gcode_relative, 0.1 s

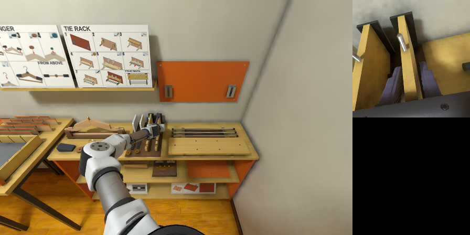R 986 130 62, 82 0 -57, 0 -100 1, 28. Base. Head 0 39. Camera 256 0 731, 78 0 -63, 0 -100 0

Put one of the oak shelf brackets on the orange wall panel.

G4 P0
